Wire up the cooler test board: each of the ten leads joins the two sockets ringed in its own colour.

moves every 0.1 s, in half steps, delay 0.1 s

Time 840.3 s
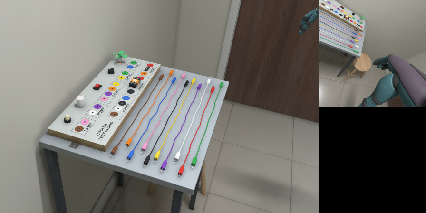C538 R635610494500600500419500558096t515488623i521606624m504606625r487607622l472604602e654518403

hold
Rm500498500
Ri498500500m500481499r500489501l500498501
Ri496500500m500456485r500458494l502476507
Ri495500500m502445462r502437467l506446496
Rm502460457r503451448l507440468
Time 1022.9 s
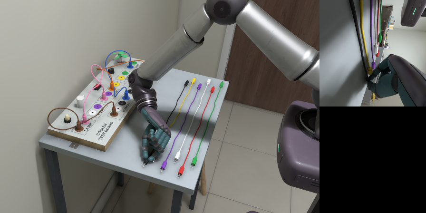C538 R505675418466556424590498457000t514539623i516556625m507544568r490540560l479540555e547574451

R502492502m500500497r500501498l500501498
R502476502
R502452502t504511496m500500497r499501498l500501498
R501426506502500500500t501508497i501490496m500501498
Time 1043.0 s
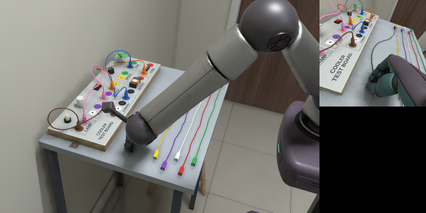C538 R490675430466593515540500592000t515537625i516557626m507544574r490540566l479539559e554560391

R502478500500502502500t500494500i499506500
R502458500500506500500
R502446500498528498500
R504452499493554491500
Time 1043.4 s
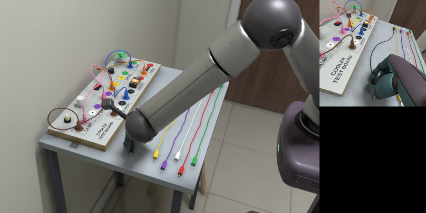C538 R490673430466593515541500591005t515533625i516561626m507544574r490540566l479539559e555559391

R502466498485570482500
R500478498476576472500e446544563
R500486502467574467500
R499490506457570465500
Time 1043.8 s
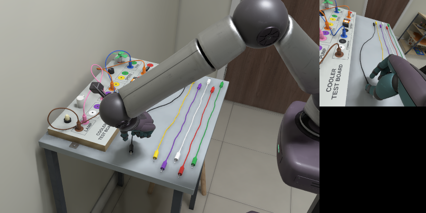C538 R491666430482597518572500569007t515531625i515562626m507544574r490540566l479539559e552561397

R501494508450566468500
R501496508444564471500
R503500509439562477500
R504502511434560480500
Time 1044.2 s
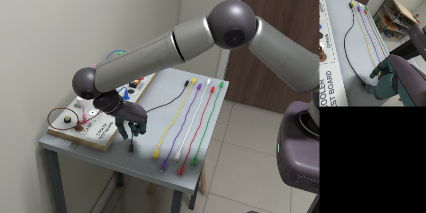C538 R491666429501600498591500542007t515531625i515562626m507544574r490540566l479539559e543570411

R506504513431556486500
R508506513427552489500
R508512513422546493500
R508518511422538496500
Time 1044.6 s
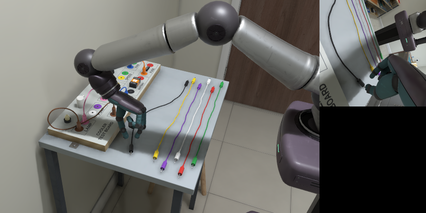C538 R492666429503590456600500507007t515531625i515562626m507544574r490540566l479539559e539577429

R506526511431524500500
R505532507445514504500
R503526505465504503500
R504516503
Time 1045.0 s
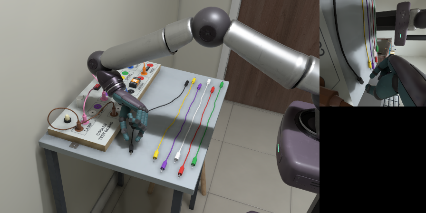C538 R492669430496568427600499493007t515531625i515562626m507544574r490540566l479539559e540587445

R504504501494500501500
hold
hold
R502500500
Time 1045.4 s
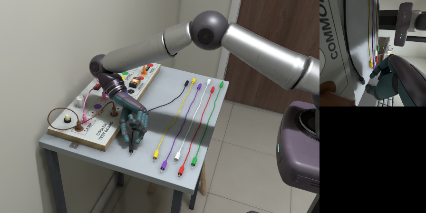C538 R492671430496564423600499493007t515531625i515562626m507544574r490540566l479539559e539590448

hold
hold
R500502500500496500500
R498506500500490500500
R496510497500486500500e491536503
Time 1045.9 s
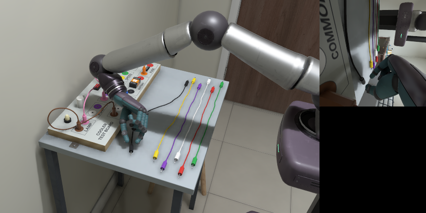C538 R492671430496564423600499494007t515531625i515562626m507544574r490540566l479539559e539591448

R496512499502484500500e495538509
R498514500e494536513
R500514502
R502514500
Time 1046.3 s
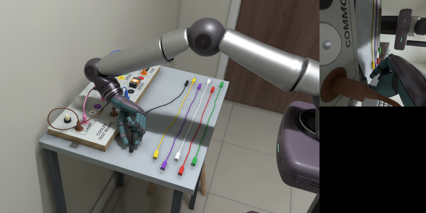C538 R492673430502565424600499502007t515531625i515562626m507544574r490540566l479539559e538596449

R502514500
R502514500
R502514500
R502510500
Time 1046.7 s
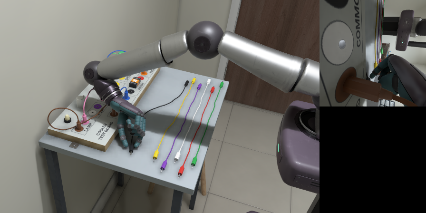C538 R492675430502565424600499502007t515531625i515562626m507544574r490540566l479539559e538598449

hold
R502498500
Rt501499500
Ri500501499
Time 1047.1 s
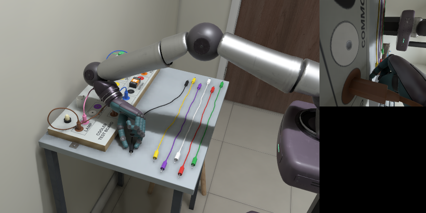C538 R491676430502565424600499502007t514531624i515563626m507544574r490540566l479539559e538599449

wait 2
Rt502499500
Rt501505500i500498501
hold
Ri500496500
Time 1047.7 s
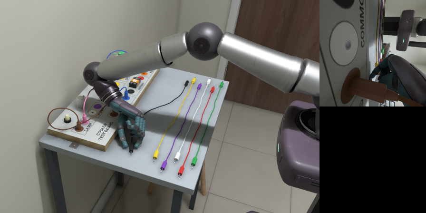C538 R491676430502565424600499502007t515531624i515563625m507544574r490540566l479539559e538599449

Rt501505500i501494500
Ri501494500
Rt500501499i500498499
Rt501507497i501493497m500500499r500500499l500501499
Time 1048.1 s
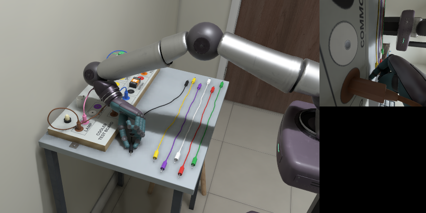C538 R491676430502565424600499502001t515535625i516559626m507544574r490540566l479539559e538599449

Rt501510496i502490496m500500497r500500497l501500497
R502498498t501506498i501494498l501501497
Rm500500497r500500497
Rm500500497r500500497l500500498
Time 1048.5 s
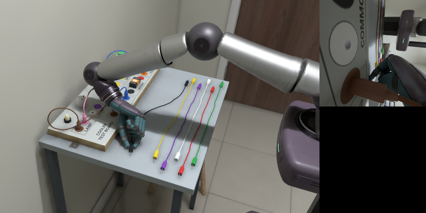C538 R491676430502565424600499502000t515536624i516558625m507544572r491540563l479539557e538599449

Rm500500497l500500498
Rm500500497r500500497l500500498
hold
R504492501m500500497r499501498l500501499
R504476501
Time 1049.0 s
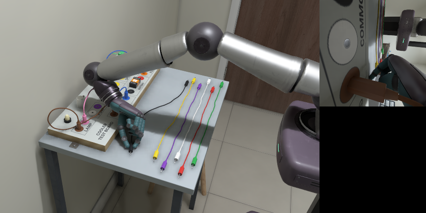C538 R491676429502565424600499502000t515536624i516558625m507544568r491540559l479540554e538599449

R504454501e508474511
R508428501e521460533
R511406506510500499500e534440543
R516390513530500500500e539406522
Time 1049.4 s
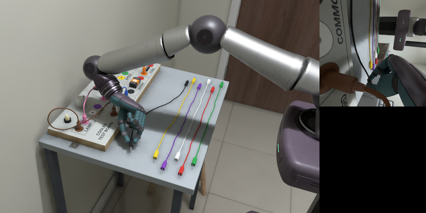C538 R492670429502565424600499502000t515536624i516558625m507544565r490541559l478541553e539594451

R516388516555500500500e537384485
R515400520573500501500
R513420524583496502500t501507498i501493498r500501499l500501499
R508440529587492503500t501506499i501495499m500500499e512410389
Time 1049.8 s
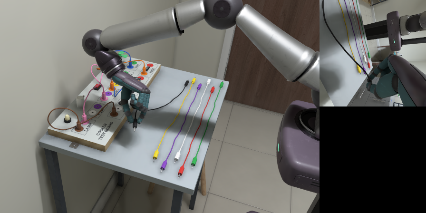C538 R494654432502581441600499502000t515536624i516558625m507544565r490541559l478541553e546577451

R505454533588484505500t500507498i501493498r500501499e504428363
R503464535588478507500t500509498i501491497m500501498r500501499l500500499e503444347
R500470538585470511500t501510497i502490496e508456348
R500476542581462514500t501511497i502489496r500501499e517464361
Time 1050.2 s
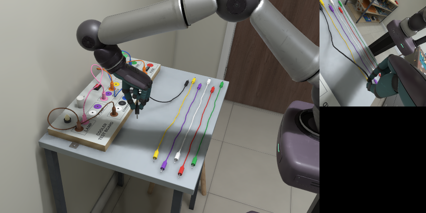C538 R495646440502600492599499510000t515536624i516558625m507545564r490542557l478541552e548564432

R497482546576454517500t502513496i502488496r500501499e525468370
R497488548572448521500t502513495i502487495e535468386
R496494554565442526500m500500499l501500499
R493502560558436529500e545468416
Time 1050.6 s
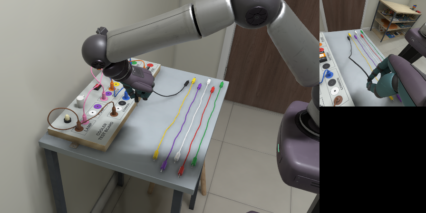C538 R493643449488594533594500534000t515537624i516558625m507545563r490543556l478541552e551557411

R490508567549430527500e545474416
R485514573535422523500e541486415
R480524578520418517500e528500421
R476538583509416509500e507520436
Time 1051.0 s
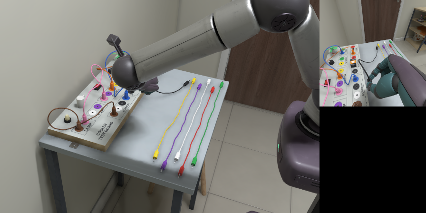C538 R490644460458579545574500568000t515536624i516558625m507545562r490543556l478541551e559553397

R472554579503426505500e479544450
R470570564502448500500e455572461
R475578545500470500500e444586465
R484574526500486500500e450584468
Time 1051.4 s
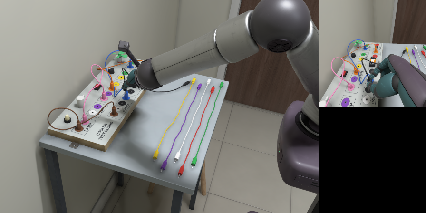C538 R484653471442577528544500590000t515536624i516558625m507545562r490543556l478541551e558558388

R492556513
R499532506t502511497i501490497
R502514502t501506498i500494498
Rt501505499i500495499m500500501l500500501
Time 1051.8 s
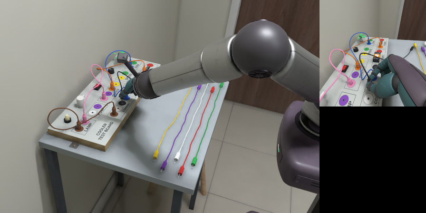C538 R482662473441577525540500592000t515537624i516558625m507545562r490543556l478541551e551569384

Rm500499502r500499501
Ri501494498
Rt501506498
R504504501504500503500t501507498i501493497
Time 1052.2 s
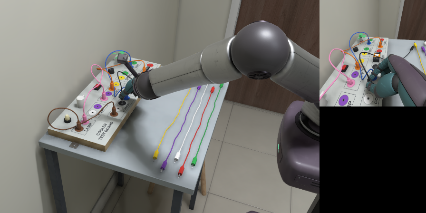C538 R482662473441577525540500592000t515536624i516558625m507544564r490542557l478541552e551569384

R504506501508500503500e497536465
R504508501507500505500i501493498e495542463
R504506501e496534471
R504506503e496524483
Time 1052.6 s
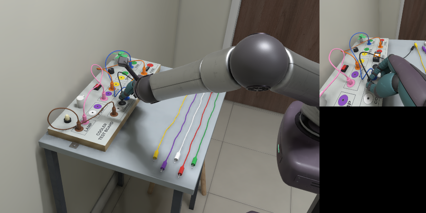C538 R482663473440575527540498592000t515536624i516558625m507544564r490542557l478541552e551573380

R504508501e498516488
R502510500e495518491
R502510500e495518491
R502512500t500508498m500501499r500501499
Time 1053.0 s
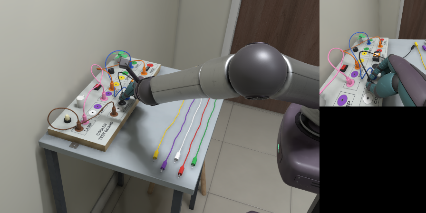C538 R482664473439574528540498592000t516536624i516558625m507544564r490542557l478541552e550576378

R502514500t500509497i501491497
R502512500t500511496i502489496l500500499
Rt499512496i502487495
R502498500t499513495i503486494m500500499
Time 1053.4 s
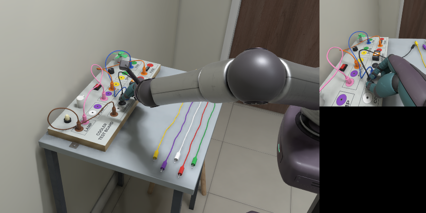C538 R482665473439574528540498592000t517537624i516558625m507545564r490543556l478541551e550578377

hold
Ri502486495
Rt500514495
hold
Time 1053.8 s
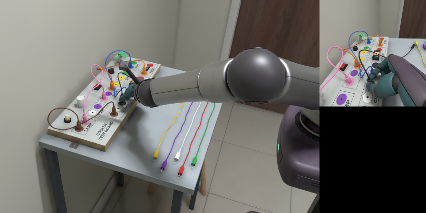C538 R482665473440575528540498592000t516537624i516558625m507545563r490543556l478541551e550578377

hold
Rt500508498i501492498
R502498502t500501500i500499500
Rt500498500i500502500
R502498502498500498500t500498500i500502500
